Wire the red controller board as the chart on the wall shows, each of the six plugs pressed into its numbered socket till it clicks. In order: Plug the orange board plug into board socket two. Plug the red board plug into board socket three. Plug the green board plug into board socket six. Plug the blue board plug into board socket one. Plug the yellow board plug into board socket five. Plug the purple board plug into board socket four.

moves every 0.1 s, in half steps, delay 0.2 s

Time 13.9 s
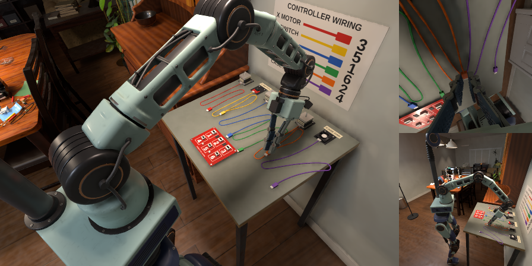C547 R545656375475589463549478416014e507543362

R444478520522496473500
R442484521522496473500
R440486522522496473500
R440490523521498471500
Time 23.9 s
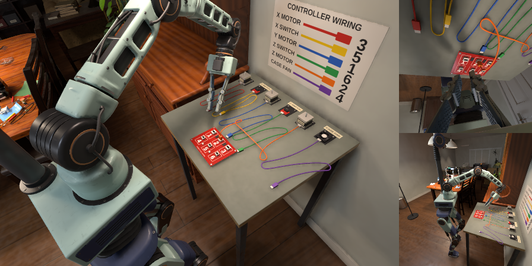C547 R499640417474581447590500456021e470539394

B506536472
B506537471
B507538471
B507539470
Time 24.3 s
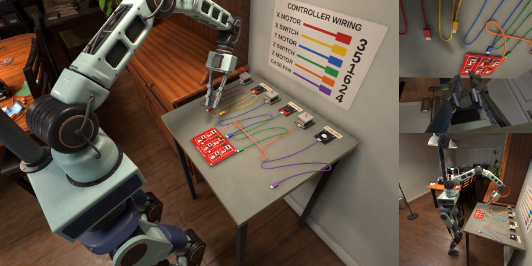C547 R497640423470581450586500448021e467539402

B506538470
B506539469
B507539470
B507538471
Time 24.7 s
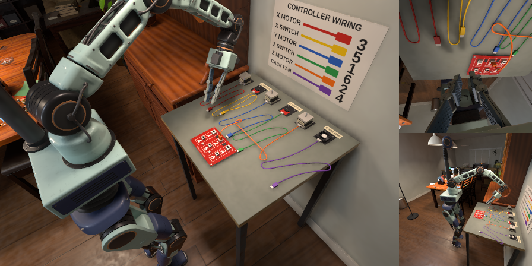C547 R496640428466581452581500442021e464539411

B506537471
B506537471
B506535473
B506534474
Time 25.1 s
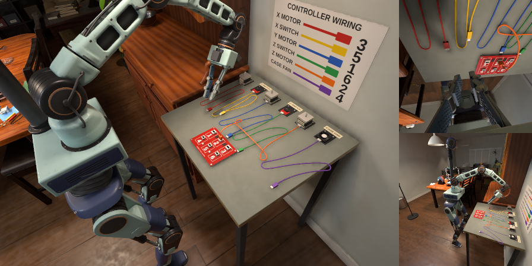C547 R495640435461581456575500434021e461539421

B505532475
B505531476
B505529478
B505527479
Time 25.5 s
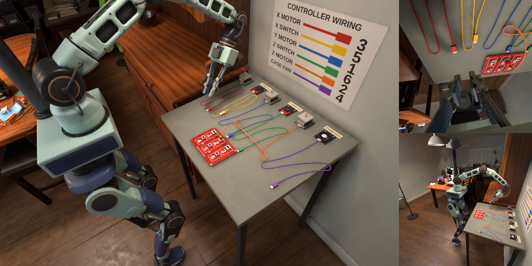C547 R495640441458581459569500428021e460539429

B504524481
B503522483
B503520485
B502516487
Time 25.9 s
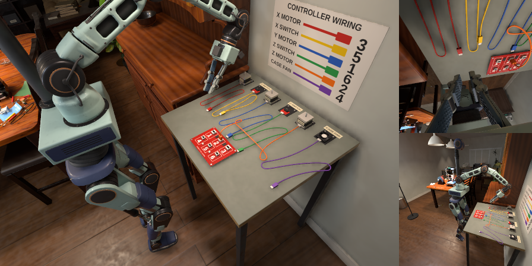C547 R496640445455581462565500424021e460539436

B502513489
R499500498 B502511491
B501508494
B501506496
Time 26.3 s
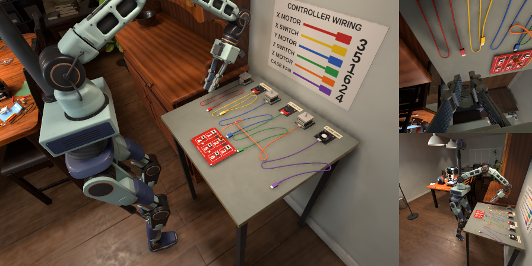C547 R496640447454581463562500421021e460539440

hold
hold
hold
R501518497
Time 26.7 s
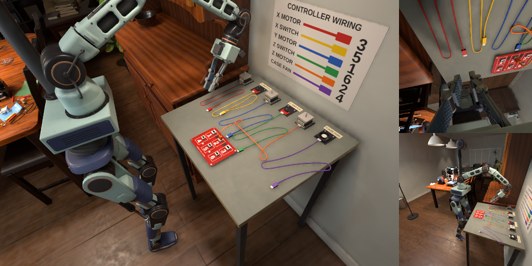C547 R496640449454581464561500421021e460539442

R503538497
R507554495500502500500
R507558495
R505554496
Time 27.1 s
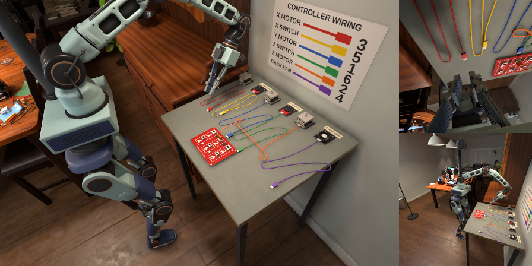C547 R496645448454581464561500421021e461542442

R503544497
R501526497
R499508498
hold
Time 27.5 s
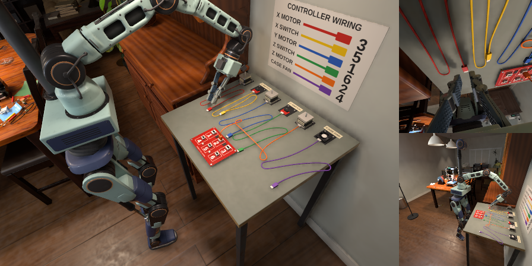C547 R497656447453581464560500420021e464550443

R500500500
hold
hold
R496512495
R490522491
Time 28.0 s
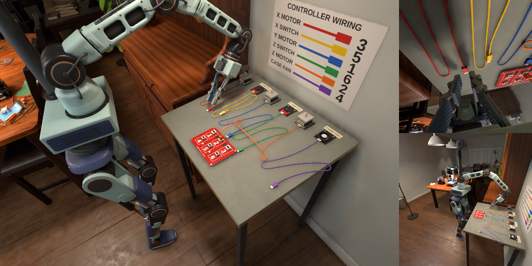C547 R497657447454581464560500420021e464551443

R490524489501498502500
R493520492
R495516498
R496512499
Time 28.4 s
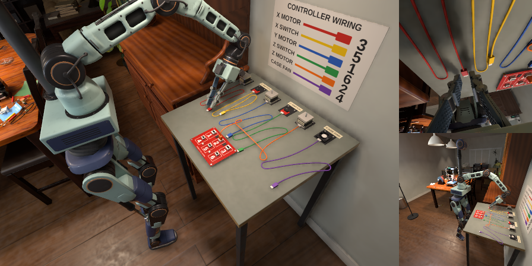C547 R496661445453581464561500421021e464551442

hold
hold
R502500499500500500479
hold
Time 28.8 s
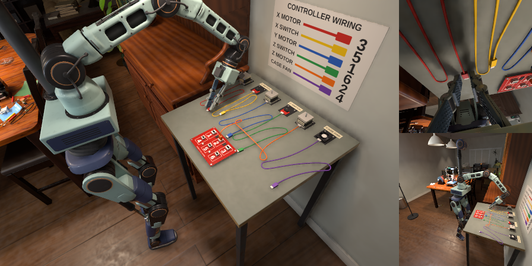C547 R495664445453581464561500421021e465553443

hold
hold
hold
hold
